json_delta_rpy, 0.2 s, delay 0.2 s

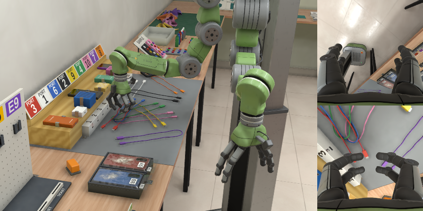R 439 -235 94, 0 0 -100, -56 83 0, 25, tips 18 -21 130, 18 20 131, -18 20 131, -18 -21 130. L 249 578 255, 0 0 -100, 100 10 0, 126, tips 18 74 147, 18 -74 147, -18 -74 147, -18 74 147. Base. Camera 777 1469 893, -26 -87 -41, -96 28 3

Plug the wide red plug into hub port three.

{"right": {"position": {"x": 3.3, "y": -4.3, "z": -21.2}, "rotation": {"roll": 0.1, "pitch": 0.1, "yaw": 5.9}}, "left": {"position": {"x": 0.4, "y": -0.3, "z": 0.1}}}
